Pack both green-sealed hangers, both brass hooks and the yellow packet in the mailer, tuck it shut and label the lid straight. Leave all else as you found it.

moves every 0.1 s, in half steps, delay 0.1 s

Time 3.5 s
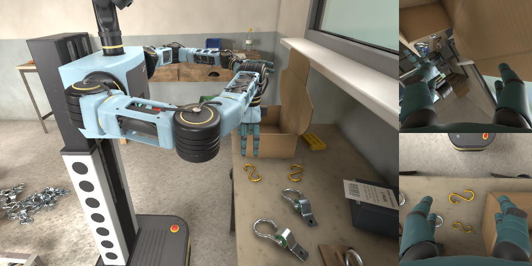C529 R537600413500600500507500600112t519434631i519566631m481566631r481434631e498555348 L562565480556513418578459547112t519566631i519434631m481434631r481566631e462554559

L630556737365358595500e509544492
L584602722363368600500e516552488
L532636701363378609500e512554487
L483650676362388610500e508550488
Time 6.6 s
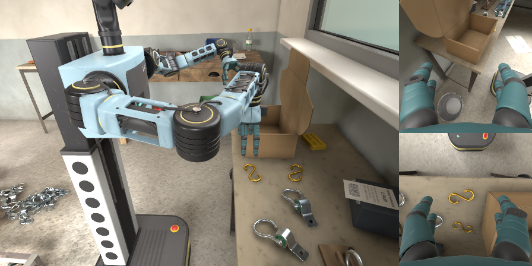C529 R538600413500600500507500600112t519434631i519566631m481566631r481434631e498555348 L546584538531557424408500462112t519566631i519434631m481434631r481566631e458570556

R482500455500510500500t500507500i500493500m500493500r500507500
R465502411500518500500t500512500i500488500m500488500r500512500
R453502374500526500500t500511500i500489500m500489500r500511500
R446502360500530500500t500511499i500489499m500489499r500511499
R445502357500532500500t500511500i500489500m500489500r500511500
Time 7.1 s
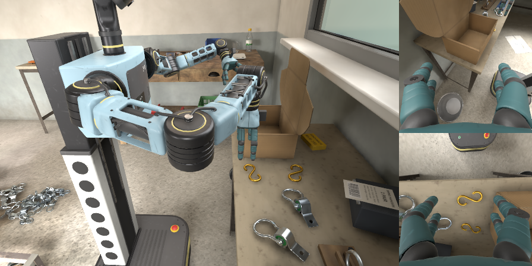C529 R534601403500600500514500599095t519445631i519556632m481556632r481444632e493556339 L546585538531557424408500462112t519566631i519434631m481434631r481566631e458570556

R445502357500532500500t500511500i500489500m500489500r500511500
R444504355499532502500t500503500i500496500m500496500r500504500
R444504355499532502500t500511499i500483499m500483499r500517499
R442504354499532502500t500503500i500496500m500496500r500504500
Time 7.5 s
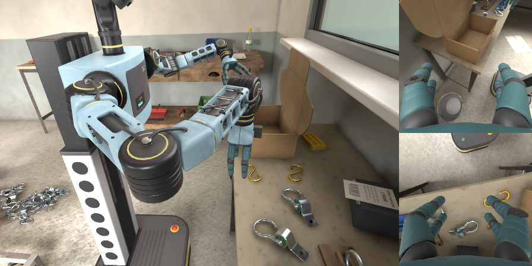C529 R526601382501600501530499595072t519457631i519545631m481545631r481455631e478556322 L546584538531557424408500462112t519566631i519434631m481434631r481566631e458570556

R444502355499532502500t500504500i500495500m500495500r500505500
R444502353498532501500t500498500i500503500m500503500r500497500
R444502355498532501500
R444504355498532501500
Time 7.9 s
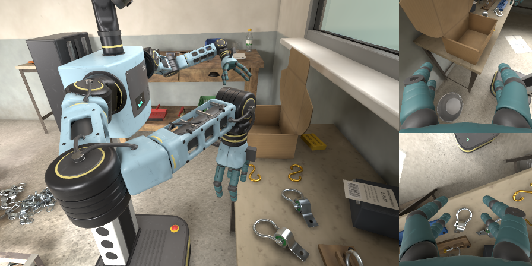C529 R518602359501600501546499589061t519461631i519538631m481538631r481462631e458554311 L546584538531557424408500462112t519566631i519434631m481434631r481566631e458570556

R444502355499532502500
R446502356500532500500
R446502356500532500500
R445502357498532499500e406480500
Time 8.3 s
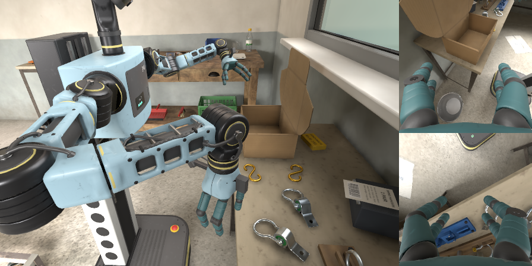C529 R509602337500600501560499580064t519460631i519540631m481540631r481460631e439549306 L546584538531557424408500462112t519566631i519434631m481434631r481566631e458570556

R447502364498530499500
R460502401498522501500
R475502443
R488500476
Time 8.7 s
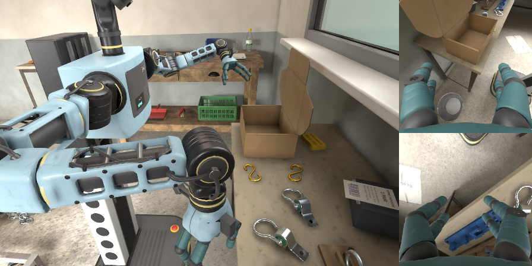C529 R502603316501600501572499569064t519460631i519540631m481540631r481460631e425546307 L546584538531557424408500462112t519566631i519434631m481434631r481566631e458570556

hold
hold
hold
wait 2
B503502500
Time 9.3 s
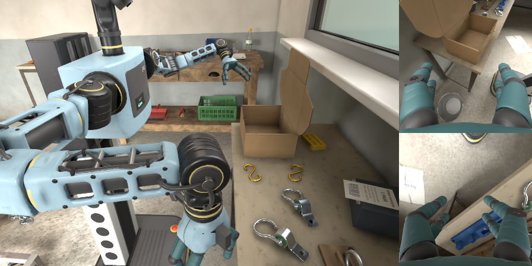C529 R500603313500600500574500567064t519460631i519540631m481540631r481460631e424546307 L546584538531557424408500462112t519566631i519434631m481434631r481566631e458570556

B511508502
B523516503
B534523505
B543529506
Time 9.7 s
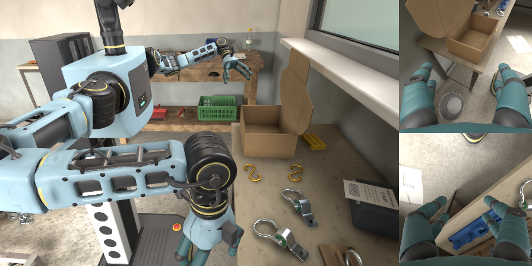C529 R505603316500600500574499568064t519460631i519540631m481540631r481460631e430546310 L549583541532558425408501461112t519566631i519434631m481434631r481566631e462570560

B549533507
B551534506
B548533506
B543529506
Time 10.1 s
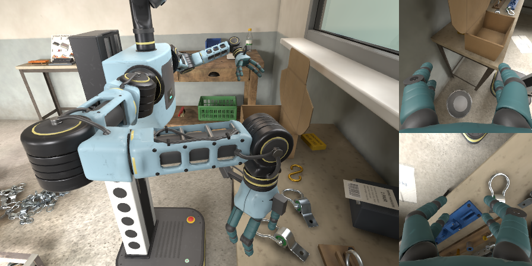C529 R529603330500600500572500569064t519460631i519540631m481540631r481460631e453546322 L569585556533557425409500460112t519566631i519434631m481434631r481566631e481570572

B535524505
B525517503
B513509502
hold
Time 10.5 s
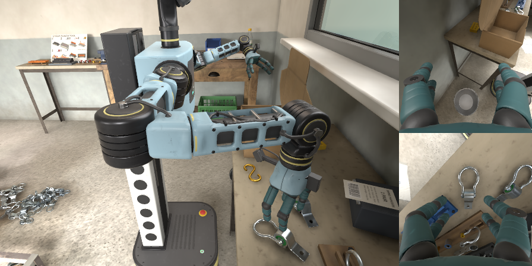C529 R547603342499600500571501570064t519460631i519540631m481540631r481460631e470546333 L584585568534557425409500458112t519566631i519434631m481434631r481566631e495570583

hold
hold
hold
hold
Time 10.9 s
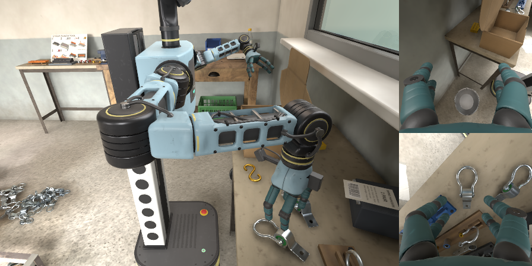C529 R546603342500600500571500570064t519460631i519540631m481540631r481460631e471546333 L583584568534557426409500458112t519566631i519434631m481434631r481566631e495570583

hold
hold
hold
hold
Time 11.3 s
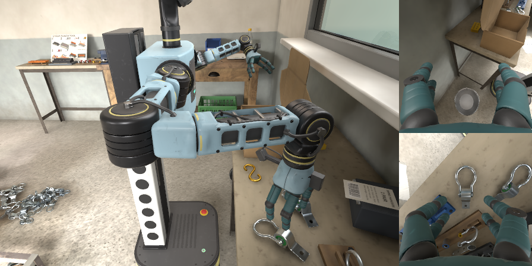C529 R547603342500600500571500570064t519460631i519540631m481540631r481460631e471546333 L584584568534557426409500458112t519566631i519434631m481434631r481566631e495570583

hold
R500504500
R498524499
R497550501
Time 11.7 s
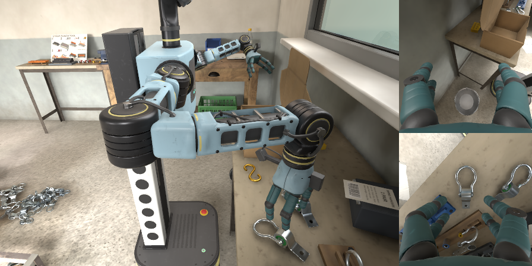C529 R547603342500600500571500570064t519460631i519540631m481540631r481460631e471546333 L584584568534557426409500458112t519566631i519434631m481434631r481566631e496570583

R497568501
R499578502t500504500i500496500m500496500r500504500
R499578502500502500500i500495500m500495500r500505500
R499574502i500497500m500497500r500503500
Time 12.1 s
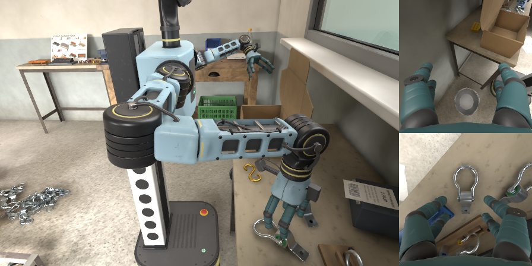C529 R547612342500600500571500570063t519461631i519539631m481539631r481461631e472546333 L584584568534557426409500458112t519566631i519434631m481434631r481566631e496570583

R497568501t500504500i500494500m500494500r500506500
R496558499t500501500i500499500m500499500r500501500
R496540499
R498522499t500499500i500502500m500502500r500498500
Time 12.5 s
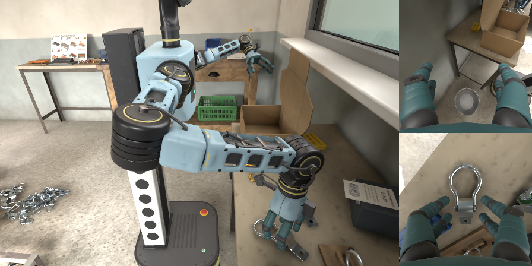C529 R548623342499600500572500570053t519465631i519534631m481534631r481466631e475547333 L584584568534557426409500458112t519566631i519434631m481434631r481566631e496570583

hold
Rt500505500i500495500m500495500r500505500
Ri500495500m500495500r500505500
Rt500505500i500495500m500495500r500505500
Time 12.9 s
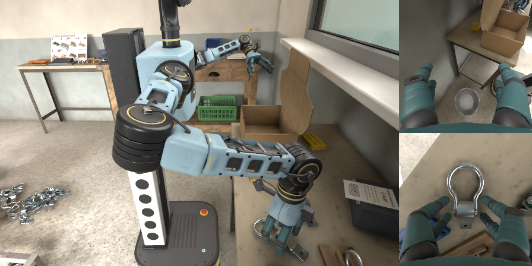C529 R548626342499600500572500569053t519465631i519535631m481535631r481465631e475548333 L584584568534557426409500458112t519566631i519434631m481434631r481566631e495570583

Rt500505500i500495500m500495500r500505500
Rt500505500i500495500m500495500r500505500
Rt500505500i500495500m500495500r500506500
Rt500499500i500499500m500494500r500506500
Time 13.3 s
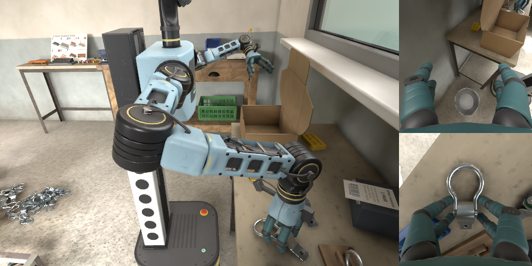C529 R548626342499600500572500570041t519472631i519529631m481529631r481471631e475548333 L584584568534557426409500458112t519566631i519434631m481434631r481566631e496570583

Rt500499500m500494500r500506500
Rm500494500r500506500
Rm500494500r500506500
Rm500494500r500506500
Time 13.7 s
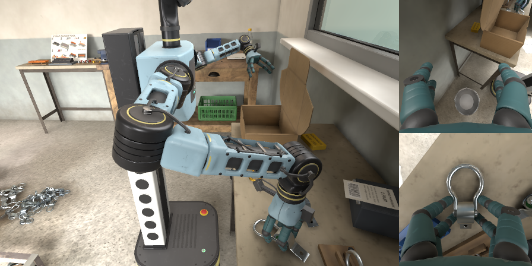C529 R548626342499600500572500569042t519471631i519529632m481522631r481478631e475548333 L584584568534557426409500458112t519566631i519434631m481434631r481566631e496570583

Rt500502500i500496499m500496499r500504499
Rt500507498i500489497m500490496r500510496
Rt500511498i500483496m500484494r500516494
R498496499t500511497i500482495m500483493r500517493
R498474499
R498452499
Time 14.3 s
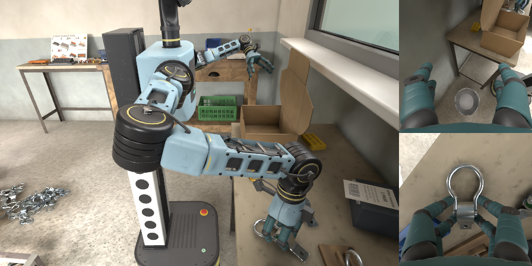C529 R548626342499600500572500570038t519473631i519527631m481520631r481481631e475548333 L584584568534557426409500458112t519566631i519434631m481434631r481566631e496570583

R498430499
R498426499i500489497
R499442502t500501500m500484494
R497464501i500497499
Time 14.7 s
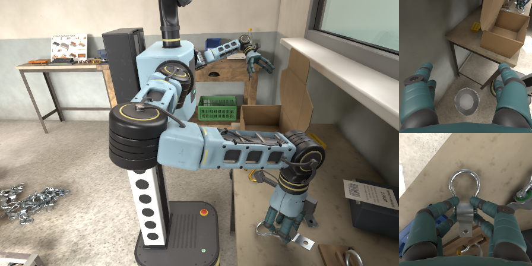C529 R547617342500600500572500569016t519482628i519514628m481519631r481480631e473546333 L584584568534557426409500458112t519566631i519434631m481434631r481566631e495570583

hold
R498492499
hold
hold
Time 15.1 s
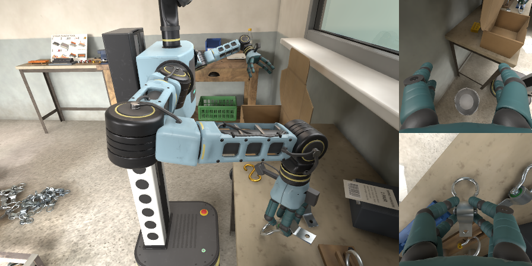C529 R547613342499600500572500570014t519482628i519513627m481519631r481480631e473546333 L584584568534557426409500458112t519566631i519434631m481434631r481566631e496570583

R503484543503494499500
R507468587503486497500
R511456621506482496500
R512450637506478496500
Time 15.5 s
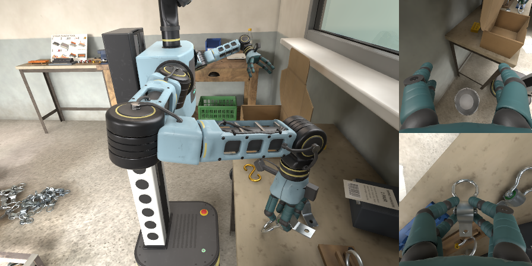C529 R548612347500600501570499571014t519482628i519513627m481519631r481480631e473546333 L584584568534558426409500458112t519566631i519434631m481434631r481566631e495570583

R513450641508478496500
R511450640508478496500
R511448640508478496500
R510448642508478496500
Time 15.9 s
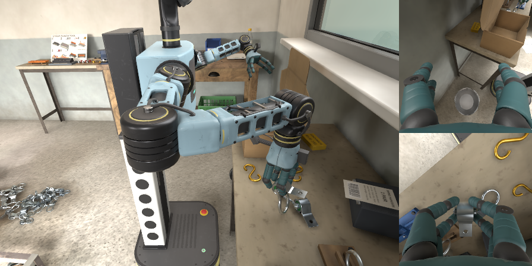C529 R550604368502600504561496579014t519482628i519513627m481519631r481480631e481548333 L584584568534557426409500458112t519566631i519434631m481434631r481566631e495570583

R510448642508478496500e604516515
R512450643507478498500e614512525
R515454642507478498500e621508535
R517460642508478496500e624506547
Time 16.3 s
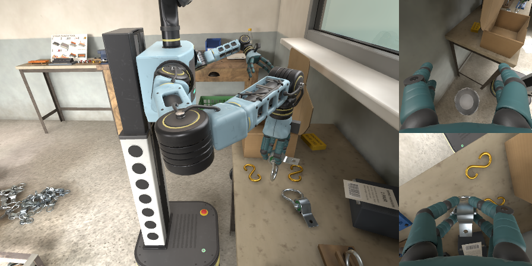C529 R553597391503600507552492585014t519482628i519513627m481519631r481480631e495551335 L584584568534558426409500458112t519566631i519434631m481434631r481566631e495570583

R518468643509478497500e622506557
R522478644509478497500e624506572
R526486645509478497500e619508581
R530492647508478496500e614506594
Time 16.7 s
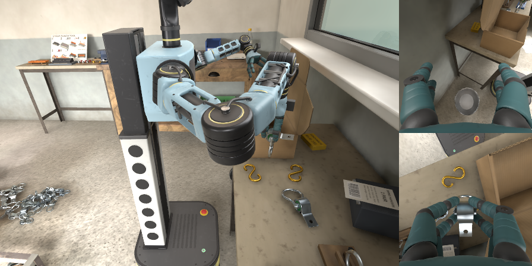C529 R556591413503599511541488590014t519482628i519513627m481519631r481480631e515552343 L584585568534557426409500458112t519566631i519434631m481434631r481566631e495570583

R530496647508478496500e605504602
R529498648508478494500e595506609
R530500647508478494500e583504612
R530498647510478495500i500499500e572500614
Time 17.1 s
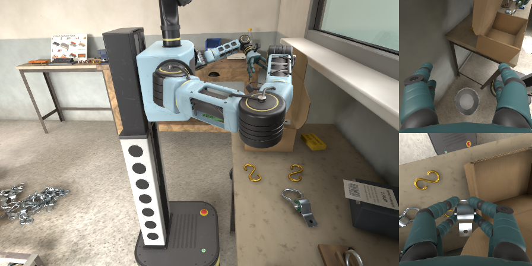C529 R561591436502599515530485594014t519482628i519513627m481519631r481480631e532553358 L584585569534557426409500458112t519566631i519434631m481434631r481566631e495570583

R530498647510478495500
R530500645508478494500
R529508636508480494500
R525522622508482496500
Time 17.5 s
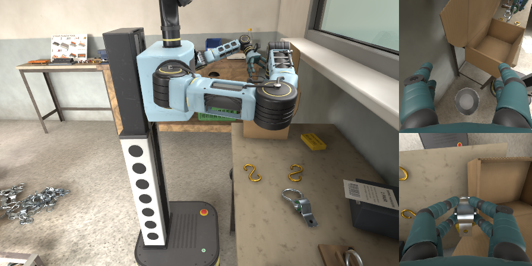C529 R566591459502598519519481596014t519482628i519513627m481519631r481480631e543553377 L584585569534557426409500458112t519566631i519434631m481434631r481566631e495570583

R519550595
R512578567505492497500
R507602544
R504612533e498546531
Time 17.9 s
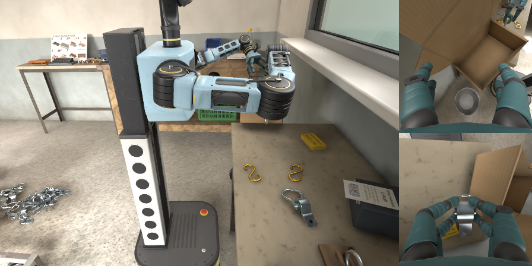C529 R569597476501598521511479597014t519482628i519513627m481519631r481480631e547555391 L584585569534557426409500458112t519566631i519434631m481434631r481566631e495570583

R502612526
R501606521
R501592515
R500580513
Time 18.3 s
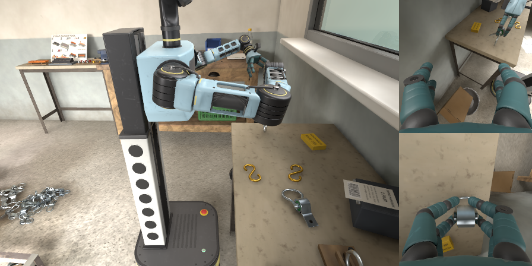C529 R570613481502597522510478597013t519482628i519512627m481519631r481481631e546562396 L584584569534557426409500458112t519566631i519434631m481434631r481566631e495570583

R501550509t500497501i500504502m500497499r500503499
Rt500491502i500513503m500515504r500486504
Rt500488502i500518503m500523504r500477504
Rt500490501i500516502m500520503r500479503
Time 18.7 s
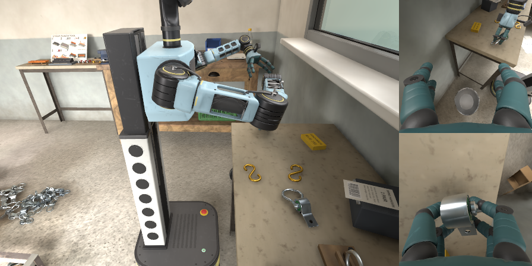C529 R570623483502597522510478597023t519478630i519517629m481511628r481490628e546567398 L584585569534557426409500458112t519566631i519434631m481434631r481566631e495570583

Rt500494501i500511501m500516502r500482502
R499500497i500505500m500507500
Rt499500500i500501500m500503500r500496500
Rt500502499i500499500
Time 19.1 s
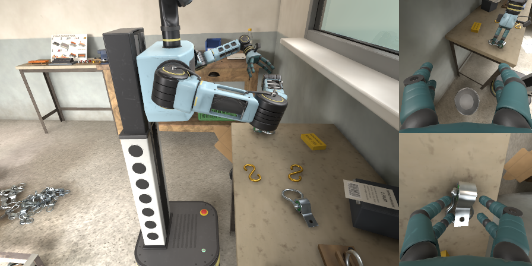C529 R570623483502597523510477597049t519467631i519532631m481531631r481470631e546567398 L584584569534557426409500458112t519566631i519434631m481434631r481566631e495570583

hold
Rt500503500i500496500m500496500r500503500
Rt500506499i500491499m500491499r500509499
hold
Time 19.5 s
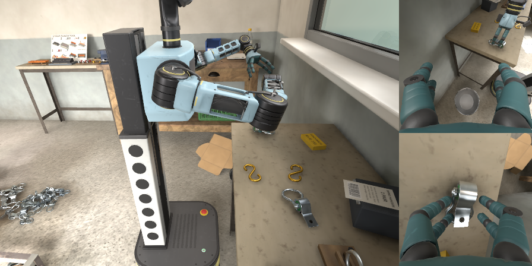C529 R570624483502597522510477597046t518469631i519531631m481531631r481470630e546567398 L584584569534557426409500458112t519566631i519434631m481434631r481566631e495570583

Rt500499500i500503500m500503500r500497500
Rt500496501r500494501
Rt500496501
Rr500496501
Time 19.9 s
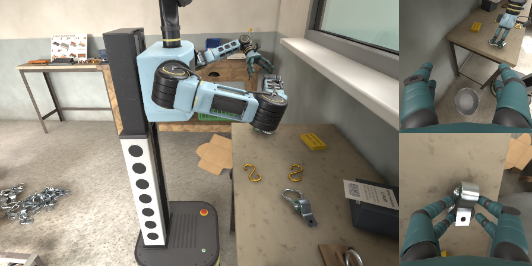C529 R570624483502597522510477597042t518470631i519529631m481528631r481472630e545567398 L584585569534557426409500458112t519566631i519434631m481434631r481566631e495570583

R497498497
Rt500501500
Rr500497500
R497498497
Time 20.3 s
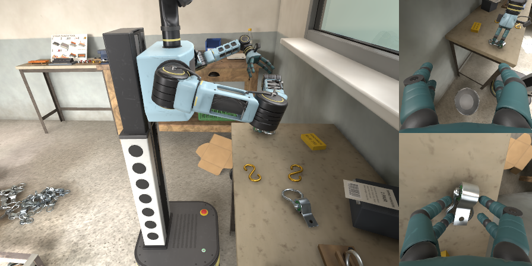C529 R570624483502597522510477597046t518469631i519531631m481531631r481470631e546567398 L584585569534557426409500458112t519566631i519434631m481434631r481566631e495570583

hold
hold
hold
R499482497t500498500i500502500m500502500r500496500
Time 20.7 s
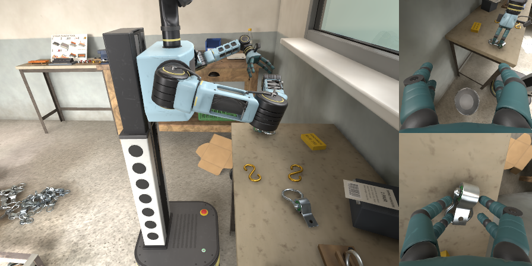C529 R570624483502597523510477597046t518469631i519531631m481531631r481469631e545567397 L584584569534557426409500458112t519566631i519434631m481434631r481566631e495570583

R496468499498502499500t500494500i500506500m500506500r500492500
R492458499494508500500t500490500i500510500m500510500r500489500
R485462501487514502500r500493500
R480468504480520504500
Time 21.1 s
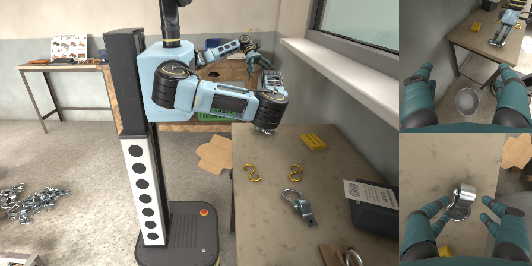C529 R570619483502598521512479597060t518462631i519538631m481537631r481460631e546565398 L584584569534557426409500458112t519566631i519434631m481434631r481566631e495570583

R475472506475524506500
R472476508471526505500
R473478506471526505500
R480484504
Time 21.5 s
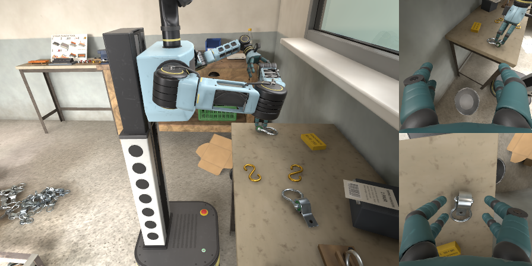C529 R566615484501600507524492597066t518459631i519541631m481541631r481459631e547562404 L584585569534557426409500458112t519566631i519434631m481434631r481566631e495570583

R487490502489512503500
hold
hold
hold
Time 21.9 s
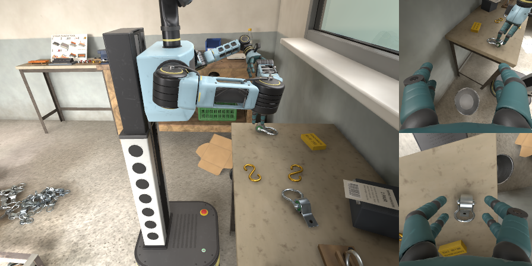C529 R564614484500600500531500595066t518459631i519541631m481541631r481459631e547560409 L584584569534557426409500458112t519566631i519434631m481434631r481566631e495570583

hold
R508516494500508500500t500501500i500499500m500499500r500501500
R517534493500516500500t500505500i500495500m500495500r500505500
R520546492500518500500t500503500i500494500m500494500e497514503
R515550492500514500500t500503500i500496500m500496500
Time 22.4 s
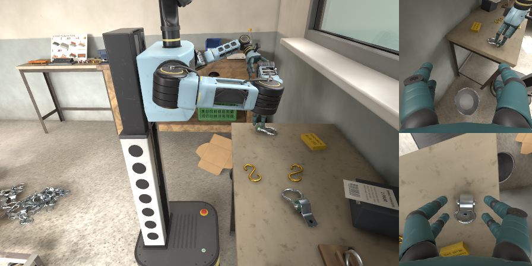C529 R566617484500600500535500594061t518462631i519539631m481538631r481461631e546561409 L584584569534557426409500458112t519566631i519434631m481434631r481566631e495570583

R508550494t500504500i500494500m500494500r500506500
R503548497t500501500i500499500m500499500r500501500
R501536498m500501500
R499520497t500499500i500502500
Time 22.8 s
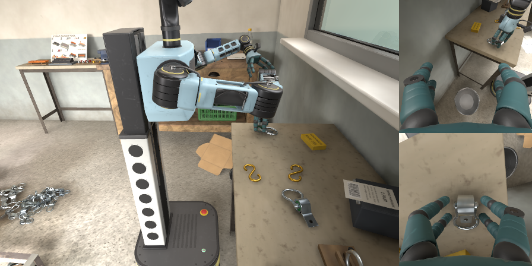C529 R568624483499600500540500592054t518465631i519534631m481534631r481465631e546563410 L584584569534557426409500458112t519566631i519434631m481434631r481566631e495570583

hold
Rt500505500i500495500m500495500r500505500
Ri500495500
Rt500505500i500495500r500505500
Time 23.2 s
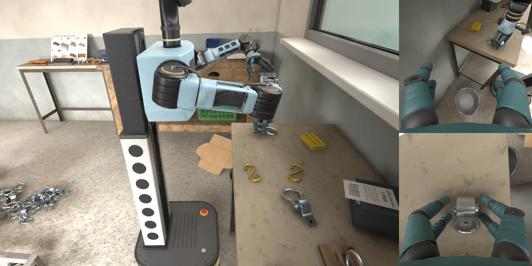C529 R568626483500600500540500592051t518466631i519534631m481534631r481466631e546565410 L584584569534557426409500458112t519566631i519434631m481434631r481566631e495570583

Rt500505500i500495500m500495500r500505500
Rt500505500i500495500m500495500r500505500
Rt500505500i500495500m500495500r500505500
Rt500505500i500495500m500501500r500505500
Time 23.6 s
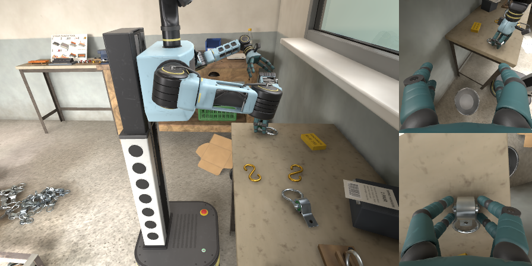C529 R568626483500600500540500592039t518472631i519528631m481529631r481472631e546565410 L584585569534557426409500458112t519566631i519434631m481434631r481566631e495570583

Rt500505500i500495500m500501500r500499500
Rt500505500i500495500r500499500
Rt500505500i500495500
Rt500505500i500495500
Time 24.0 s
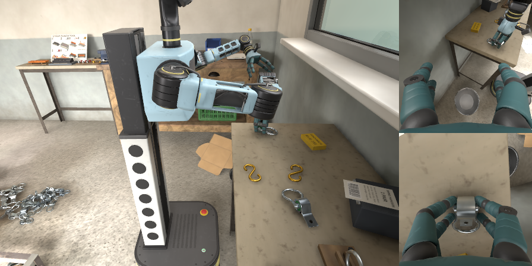C529 R568626483500600500540500592028t518479631i519522631m481530631r481471631e546565410 L584584569534557426409500458112t519566631i519434631m481434631r481566631e495570583

Rt500501500i500499500r500501500
Rt500504498i500494498m500493499r500508498
Rt500508497i500487496m500486497r500514497
R499494497t500511496i500483494m500482496r500517495
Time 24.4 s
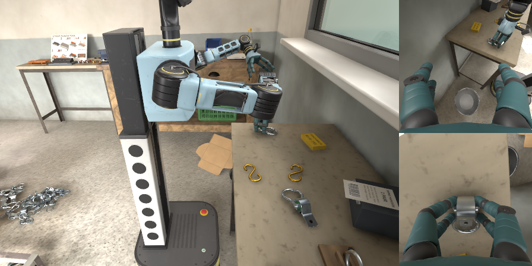C529 R568626483500600500540500592024t518481631i519521631m481529631r481473631e546565410 L584584569534557426409500458112t519566631i519434631m481434631r481566631e495570583

R499474497m500484496
R498450499
R498430499
R496426499
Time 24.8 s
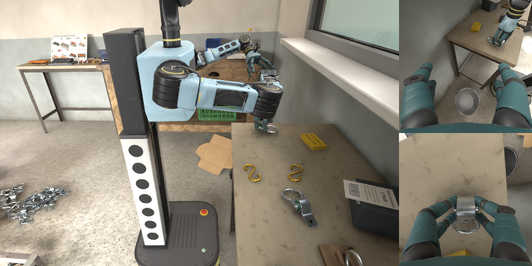C529 R568622483500600500540500592023t518481631i519520631m481528631r481474631e546563410 L584585569534557426409500458112t519566631i519434631m481434631r481566631e495570583

R497440497
R497464497
hold
hold
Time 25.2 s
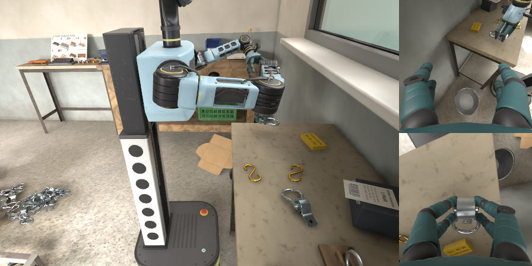C529 R568614483500600500540500592023t518481631i519520631m481528631r481474631e547560409 L584584569534557426409500458112t519566631i519434631m481434631r481566631e495570583

hold
hold
R485488457 Lt500488500i500512500m500512500r500488500
R469478414e504492411
R458472379500498500500e499488374 Lt500489500i500511500m500511500r500489500
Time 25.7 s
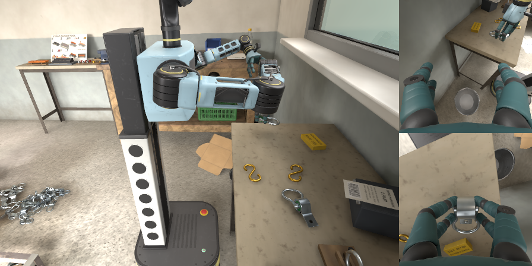C529 R567613482500600500540500592023t518481631i519520631m481528631r481474631e547559408 L584585569534557426409500458110t519563632i519437632m481437631r481564631e495570583

R453470362500496500500 L497498489t500490499i500510499m500510499r500490499
R454472357 L511510455502502501500t500497501i500505501m500505501r500495501
R459474356498496499500 L526524420504506501500t500487501i500519501m500519501r500481501
R464480353 L539534388504508501500t500497500i500504500m500504500r500496500
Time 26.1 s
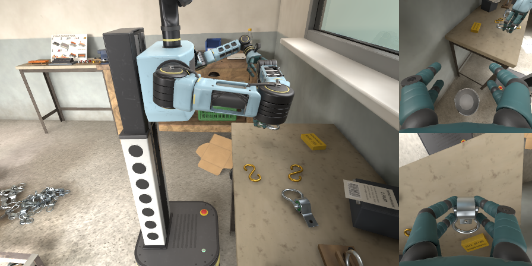C529 R561609463500600501538499592023t518481631i519520631m481528631r481474631e546558388 L585585567534558426409500458083t519549631i519450631m481450631r481550631e495571583

R469486351497496501500 L546538372504510499500t500489499i500516499m500516499r500484499
R474492348 L546538366504510499500t500504499i500495499m500495499r500505499
R476496349e416486371 L547540364504510499500
R476498349497498501500 L547538364504510501500
